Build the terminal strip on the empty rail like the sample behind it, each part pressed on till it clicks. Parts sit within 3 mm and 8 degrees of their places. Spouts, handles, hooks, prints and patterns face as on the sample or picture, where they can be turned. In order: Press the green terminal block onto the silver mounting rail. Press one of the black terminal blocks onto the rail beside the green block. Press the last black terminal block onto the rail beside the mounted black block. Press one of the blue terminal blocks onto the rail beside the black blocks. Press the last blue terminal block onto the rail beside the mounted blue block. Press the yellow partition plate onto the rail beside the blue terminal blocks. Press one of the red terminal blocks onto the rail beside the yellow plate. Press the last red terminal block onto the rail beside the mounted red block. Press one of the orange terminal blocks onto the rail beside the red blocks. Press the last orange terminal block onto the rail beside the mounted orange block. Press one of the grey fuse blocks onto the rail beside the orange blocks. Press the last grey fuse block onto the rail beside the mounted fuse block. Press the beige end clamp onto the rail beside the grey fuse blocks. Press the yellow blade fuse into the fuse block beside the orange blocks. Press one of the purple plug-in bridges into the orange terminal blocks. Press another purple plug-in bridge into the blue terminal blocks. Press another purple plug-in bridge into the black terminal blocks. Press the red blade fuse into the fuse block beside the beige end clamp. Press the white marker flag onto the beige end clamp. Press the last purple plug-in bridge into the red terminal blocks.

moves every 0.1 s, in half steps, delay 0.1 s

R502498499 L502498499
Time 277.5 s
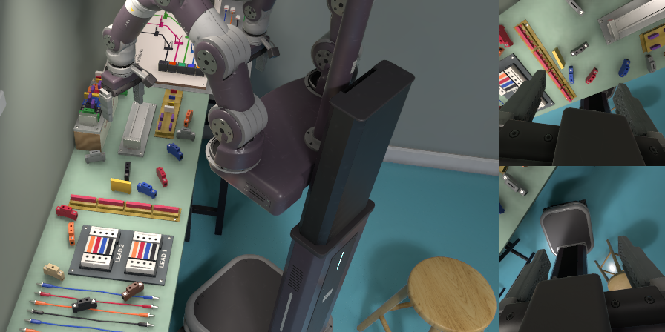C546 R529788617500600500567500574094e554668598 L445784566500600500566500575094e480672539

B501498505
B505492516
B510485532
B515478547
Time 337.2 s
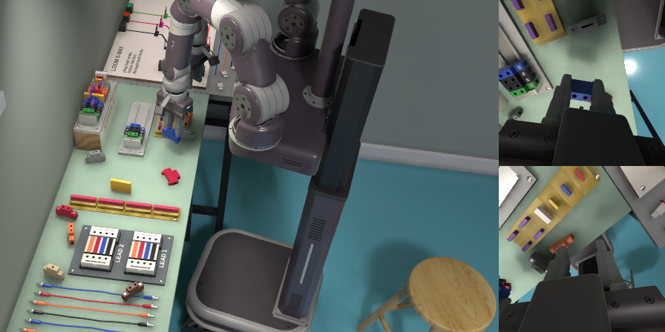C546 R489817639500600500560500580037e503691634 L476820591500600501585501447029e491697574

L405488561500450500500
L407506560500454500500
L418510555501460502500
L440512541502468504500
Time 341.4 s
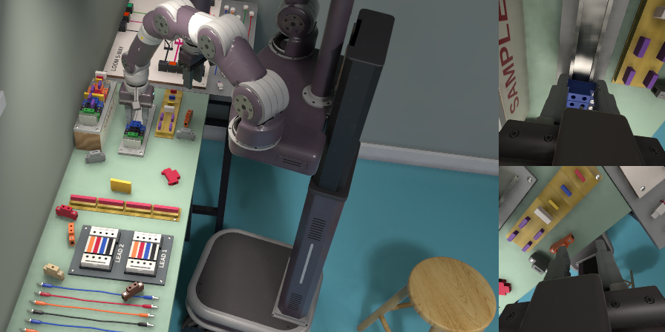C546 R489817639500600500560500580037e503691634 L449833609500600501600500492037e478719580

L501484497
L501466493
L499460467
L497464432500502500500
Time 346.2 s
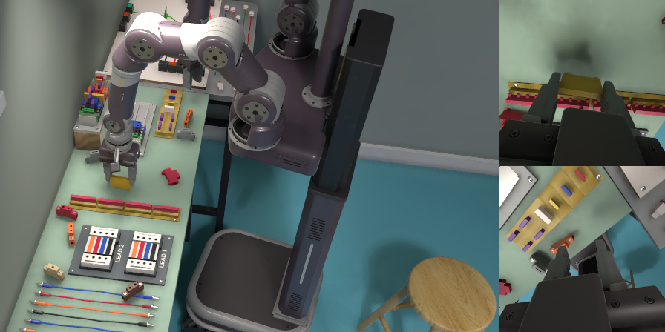C546 R488817639500600500560500580037e503691634 L444830547499600500599501484056e466708542

L506428544500498500500
L506434575500496500500
L508458601
L508482614501496497500
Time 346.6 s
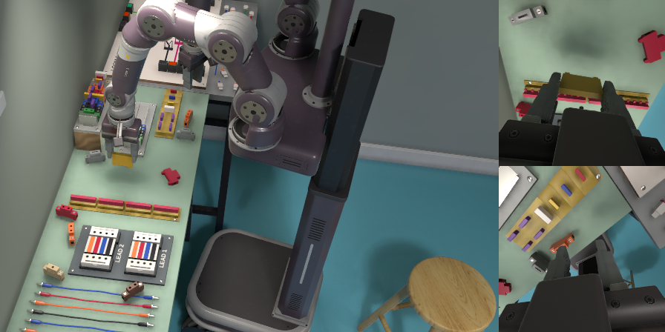C546 R489817639500600500560500580037e503691634 L445816558498600500599501487056e472696547

L508496619
L511500620502496499500
L511504620503496501500
L510506618503496501500
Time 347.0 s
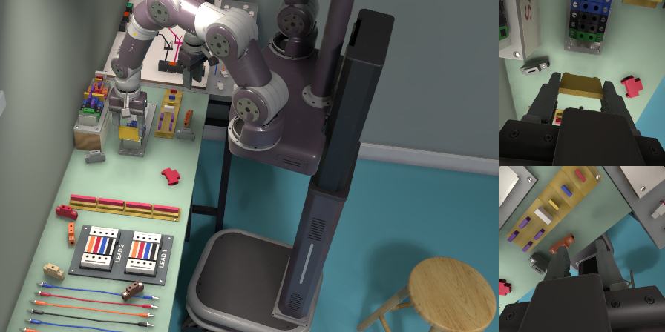C546 R488817639500600500560500580037e503691634 L447816583499600499599500489056e476697562

L509508612503496501500
L509510598502496499500
L506510575
L505508549
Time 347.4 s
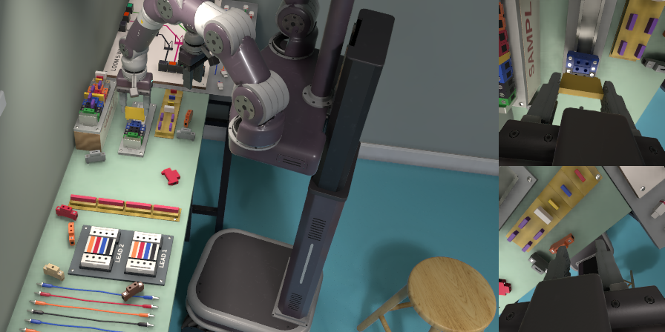C546 R489817639500600500560500580037e503691634 L449817605500600499600500492056e480704575

L504506525
hold
hold
hold
hold
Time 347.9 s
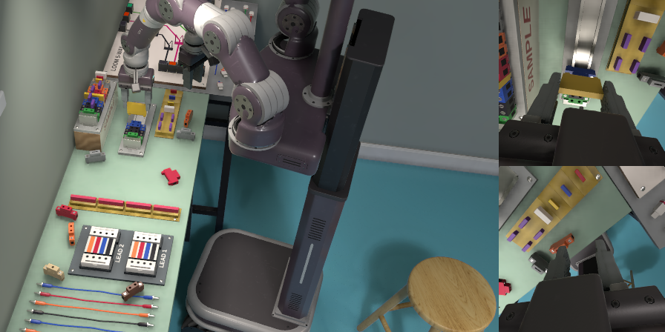C546 R489817639500600500560500580037e503691634 L449818610500600500600500492056e480708578

L502506499
L502516499
L502524499
L501530497
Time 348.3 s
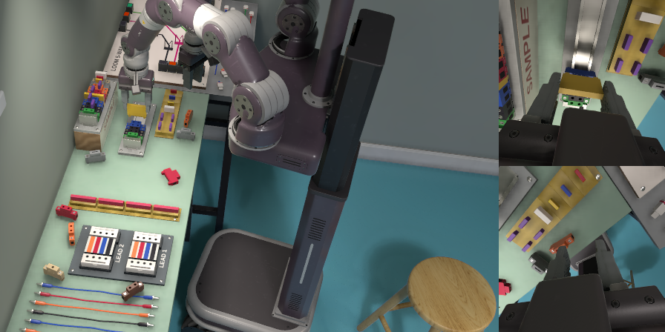C546 R489817639500600500560500580037e503691634 L449821610500600500600500492056e480709579

L501532497
L500532496
L502526495
L502522495
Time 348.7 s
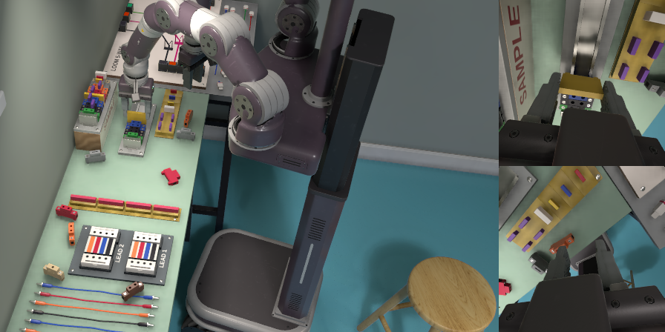C546 R489817639500600500560500580037e503691634 L449828610500600500600500492056e479715580

L501518497
L501518497
L501516497
L502518499
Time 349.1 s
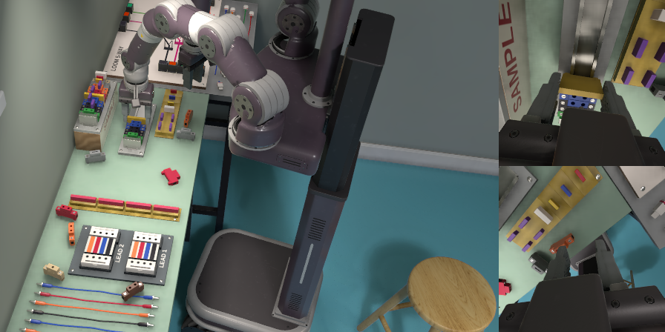C546 R489817639500600500560500580037e503691634 L449832609500600500600500492056e478718580

L502522499
L502528499
L502518499
L501506497
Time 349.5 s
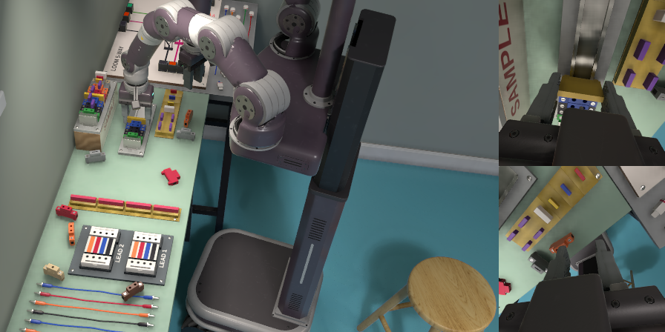C546 R489816639500600500560500580037e503691634 L449834610500600500600500492056e478720580

L501496497
L501488497
L504486498
hold
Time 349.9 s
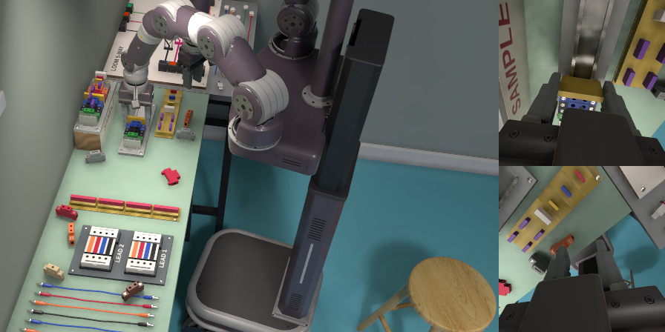C546 R488817639500600500560500580037e503691634 L449832610500600500600500492056e478719580

hold
L501498497
hold
hold
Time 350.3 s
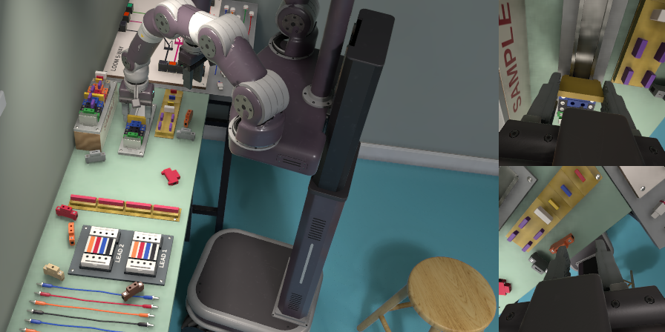C546 R489817639500600500560500580037e503691634 L449832609500600500600500492056e478718580

hold
L501498497
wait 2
L501498497500500500510
L501498497500500500509
hold
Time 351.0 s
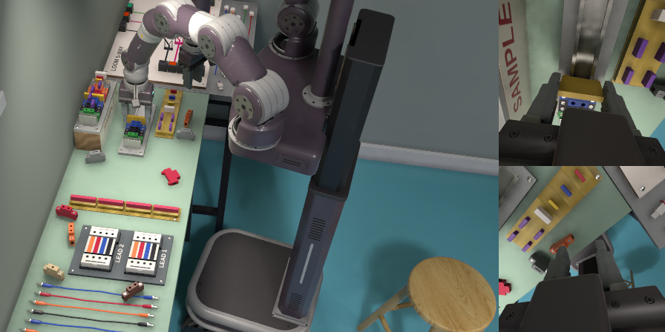C546 R489817639500600500560500580037e503691634 L449832609500600500600500492066e478718580

hold
L502492499
L502476499
L504470503
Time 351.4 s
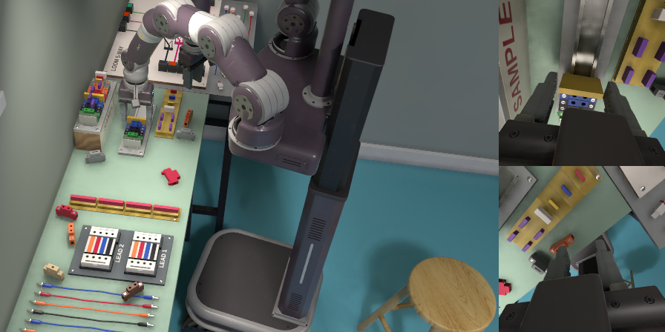C546 R489817639500600500560500580037e503691634 L449831609500600500600500492065e478718580

L503478510
L503490510
L501494506
hold
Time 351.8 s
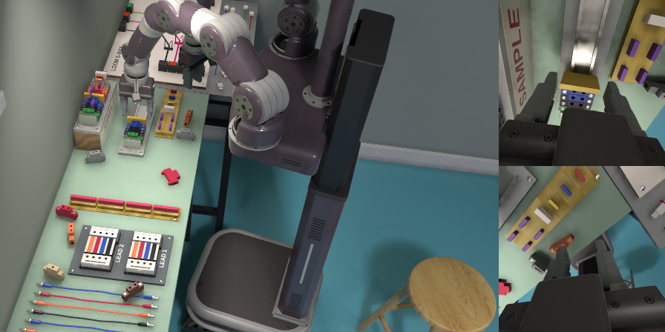C546 R489817639500600500560500580037e503691634 L449827611500600500600500492065e479715580

hold
L501500497500500500460
L501500497501500502460
L501498497501500502460
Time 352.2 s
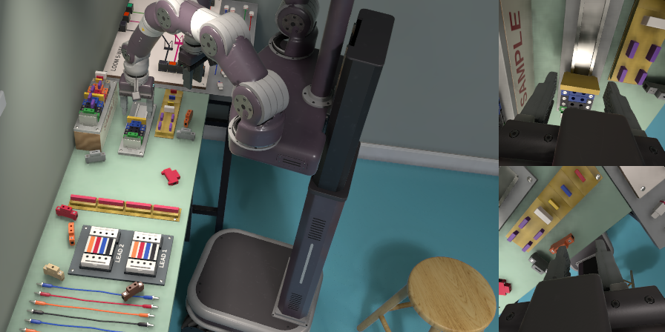C546 R489817639500600500560500580037e503691634 L449827611500600500600500492055e479715580

L502498499500500500475
L502498499
hold
L501502497
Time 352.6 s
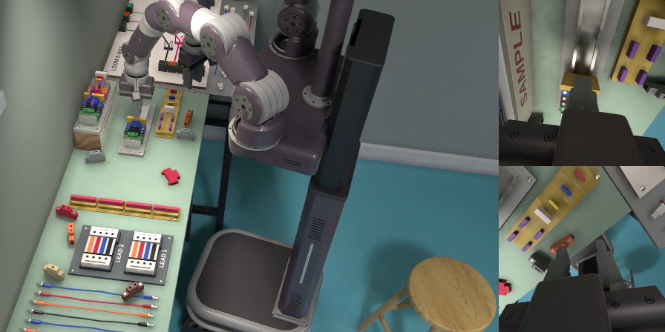C546 R489817639500600500560500580037e503691634 L449827611500600500600500492000e479715580

L501506497
L501512497
L502518499
L502522499
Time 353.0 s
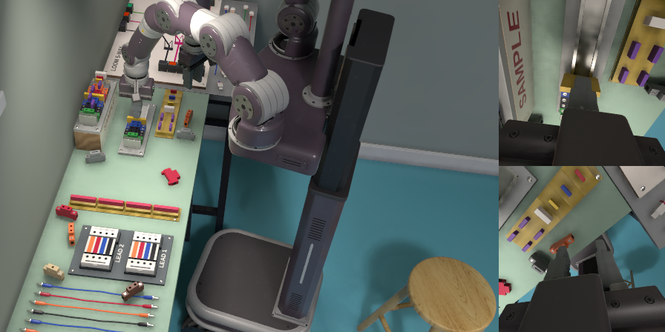C546 R489817639500600500560500580037e503691634 L449829611500600500600500492000e479716580

L502530499
hold
L503524496
L503512496
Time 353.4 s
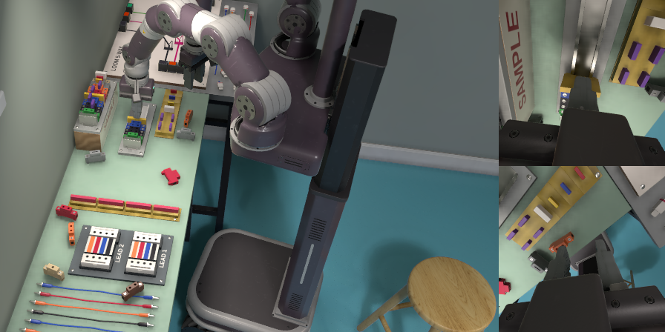C546 R489816639499600500560500580037e503691634 L449829611499600500600501492000e479717581

L503498496
L503490496
hold
L504492498
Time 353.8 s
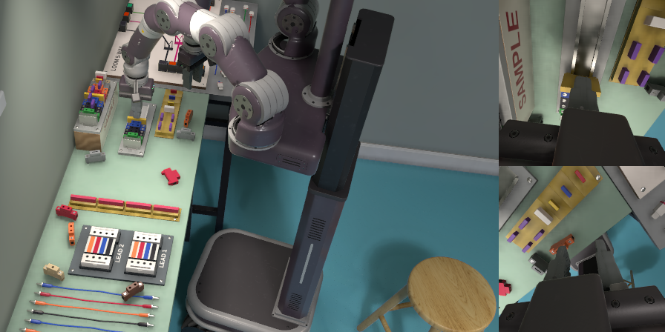C546 R488817639500600500560500580037e503691634 L449828611500600500600500492000e479716580

hold
hold
L500474500
L502452499502498499500
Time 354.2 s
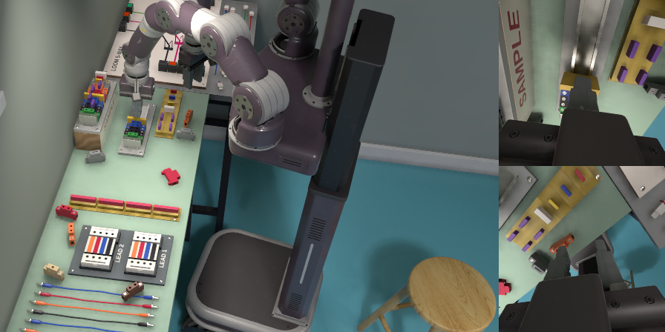C546 R489817639500600500560500580037e503691634 L449827611500600500600500492000e479714580

L504442500504492503500
L506446504505484506500
L510460511511474508500
L512478514513466509540
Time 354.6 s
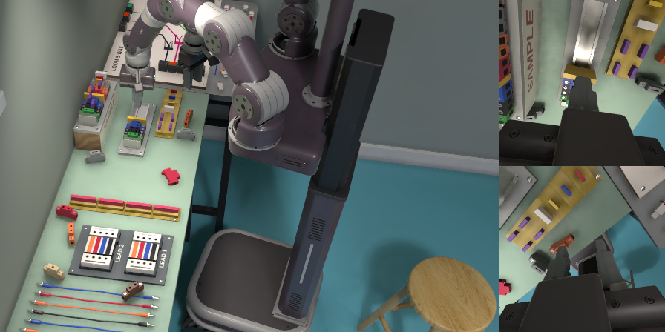C546 R489817639500600500560500580037e503691634 L449817612497600503600503498000e482706578

L513494516518460509540
L514502515520458508540
L516508514521456507538
L519508515523456506500
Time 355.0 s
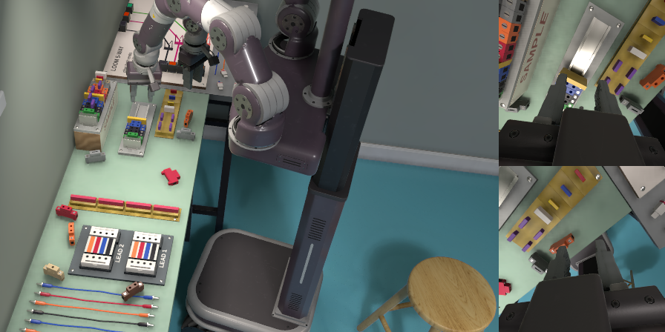C546 R489817639500600500560500580037e503691634 L452815615489599513596507526040e485701577

L521506516527456504500
L522502513530454503500
L521498510530452503500
L521496507531454500500
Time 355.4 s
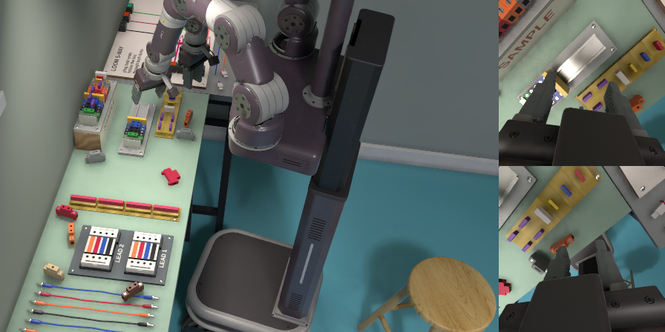C546 R489817639500600500560500580037e503691634 L456816619479594526582502558068e489701577

L522496496529452499500
L521498480523450497500
L522502460512450496500
L521506443504450496500
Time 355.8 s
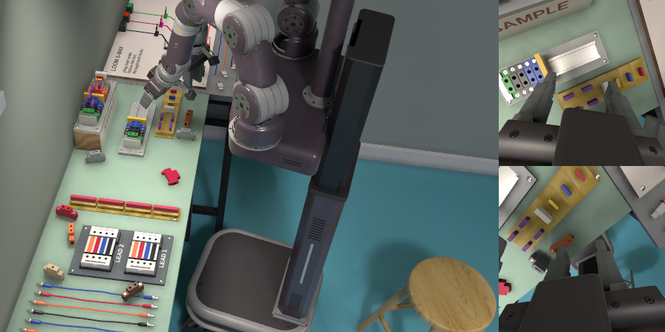C546 R489817639500600500560500580037e503691634 L460816618468588535556488582068e495702575

L523510430497452495500
L526510427495456494500
L527508424493458495500
L527504424492458497500
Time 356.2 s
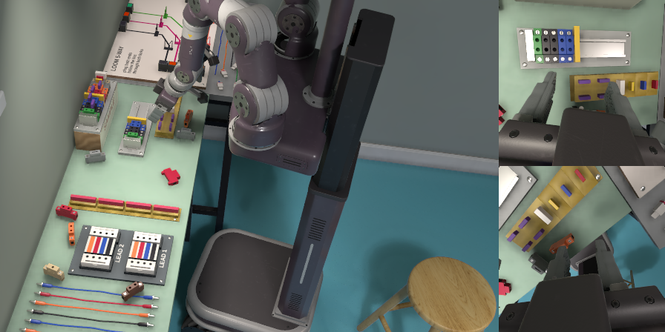C546 R489817639500600500560500580037e503691634 L465818604461589523523486596068e498700575

L525500425490458498500
L525498425491460500500
L523498426490462503500
L522498428490464503500
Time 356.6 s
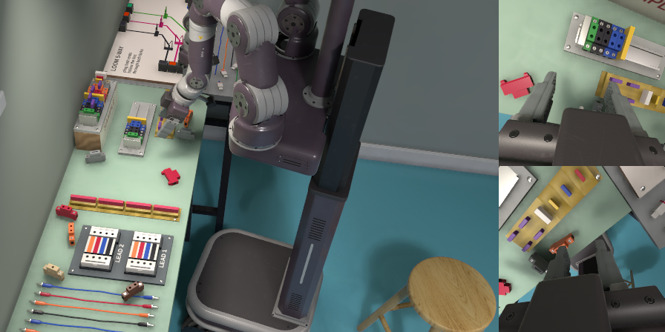C546 R489817639500600500560500580037e503691634 L470819587458591503489491599068e500697576

L521500431490464503500
L520502432491466504500
L520506436492470506500
L520512441492472506500
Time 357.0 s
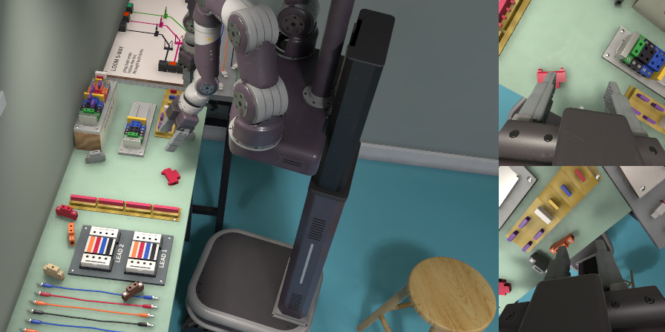C546 R489817639500600500560500580037e503691634 L474819574457590488467496594068e501698577

L516526452492476506500
L511540463494482505500
L507550479
L504552491
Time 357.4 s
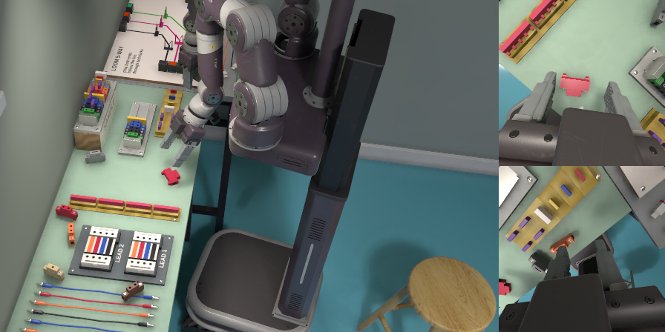C546 R489817639500600500560500580037e503691634 L477825563456587476451499587068e501705580

L503536496500500500500
hold
hold
hold
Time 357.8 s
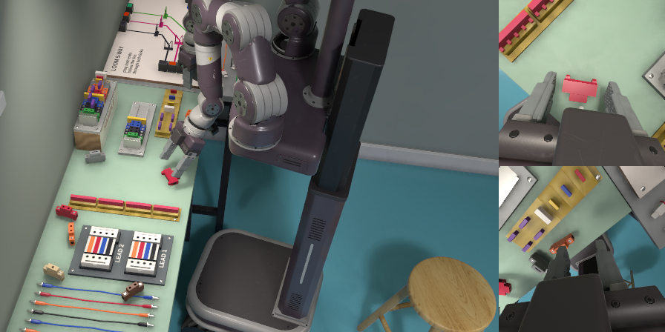C546 R489817639500600500560500580037e503691634 L477832562456586475450500586068e500713582

hold
hold
L501498502
hold
hold
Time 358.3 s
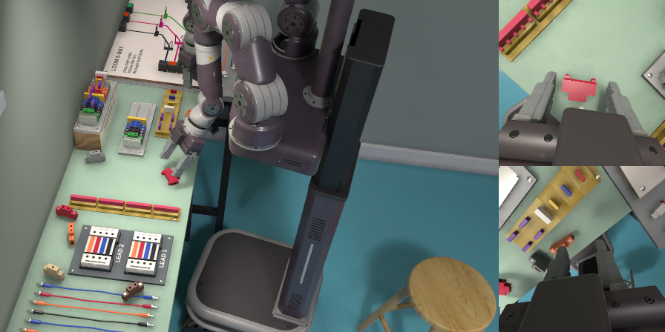C546 R489817639500600500560500580037e503691634 L477832563456586475450500586068e500713582

L502500499
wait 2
L502506499
L502514499
L502520499
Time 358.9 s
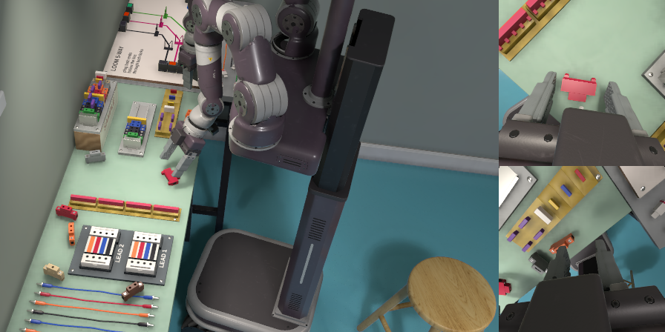C546 R489817639500600500560500580037e503691634 L477833563456586475450500586068e500714582

L502524499
L502528499
L502526499
L502522499502498499500
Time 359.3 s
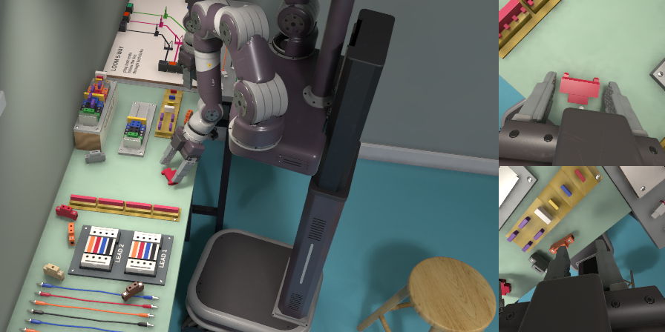C546 R489817639500600500560500580037e503691634 L477839563456586475450500586068e499721584

L502518499
L502512499
L502506499
hold
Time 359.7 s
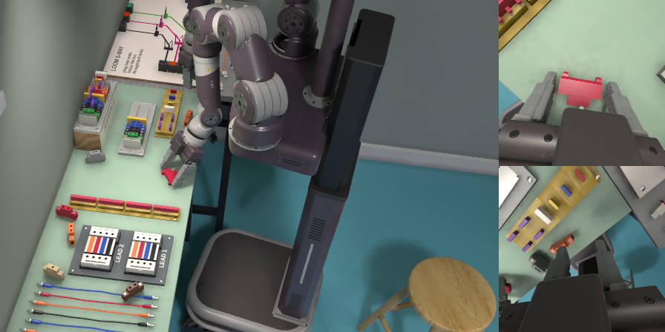C546 R489817639500600500560500580037e503691634 L477842563457587475449499586068e499723584

hold
L502498499500500500460
L502498499500500500460
L502498499500500500460
